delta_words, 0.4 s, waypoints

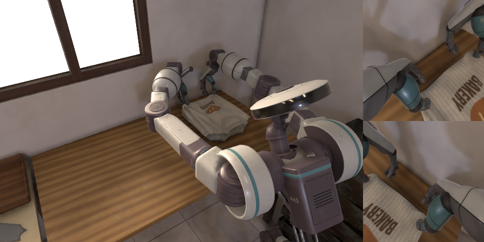R 163 865 1535, 20 87 -45, -64 46 62, 50, tips 21 23 153, 30 93 154, 5 93 154. L -2 866 1423, 33 87 -37, 26 -47 -85, 50, tips 22 -23 153, 30 -93 155, 6 -93 154. Base. Camera 962, -2 58 81, 100 3 0

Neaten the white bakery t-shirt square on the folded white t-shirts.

R right 22 up 72 near 17 tipaway 5 ccw 3 tipleft 3t500499500i500501500m500501499 L right 1 up 72 near 26 tipaway 4 cw 4 tipleft 3 close 1t500500500i500499500m500500500 B500500500
